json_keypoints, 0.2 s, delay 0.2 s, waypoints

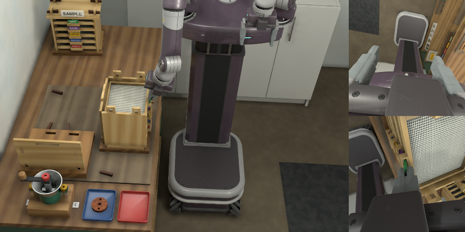R 375 -277 217, -25 -29 -93, 0 -96 29, 3. L 274 87 413, 0 0 -100, 0 -100 0, 94. Base. Camera 1657 -195 1457, -69 0 -72, -3 100 3
{"right": {"points": [404.7, -242.6, 328.5, 375.0, -265.9, 214.0, 375.0, -287.7, 220.8]}, "left": {"points": [273.9, 87.0, 532.8, 273.7, 30.1, 412.8, 273.7, 144.1, 412.8]}, "base": [0.0, 0.0, 0.000]}

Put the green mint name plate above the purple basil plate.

{"right": {"points": [400.2, -266.8, 330.8, 374.6, -271.4, 213.2, 374.6, -291.6, 215.8]}, "left": {"points": [273.8, 86.7, 532.8, 273.7, 29.8, 412.8, 273.7, 143.8, 412.8]}, "base": [0.1, 0.6, 0.001]}
